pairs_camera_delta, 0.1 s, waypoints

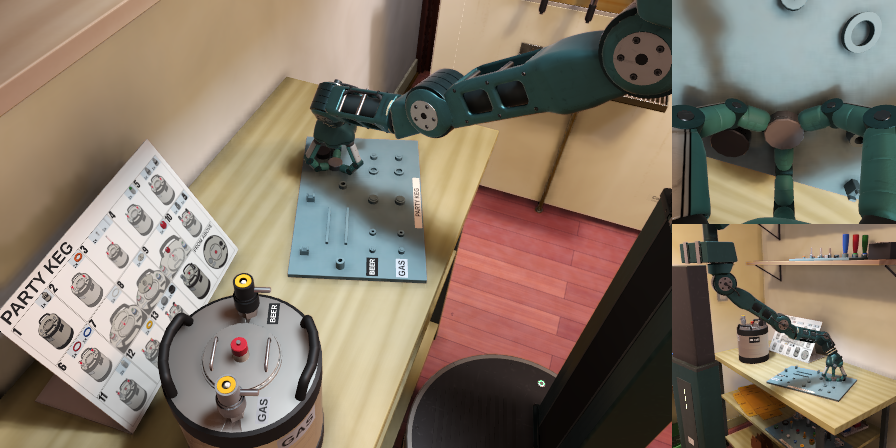R -2 -131 1344, 0 68 73, -14 73 -67, 29, tips 0 -23 135, 20 12 135, -20 11 135. Base. Camera 1705, 0 -68 -73

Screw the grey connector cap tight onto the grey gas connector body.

position x=+0 y=+0 z=+0 rotation rx=-0.2 ry=-0.9 rz=-0.3 grip=-15 thumb thumb_x=+0 thumb_y=+7 thumb_z=-4 index index_x=-12 index_y=-7 index_z=-6 middle middle_x=+11 middle_y=-6 middle_z=-7 | base forward=+0 left=+0 turn_left=+0.0
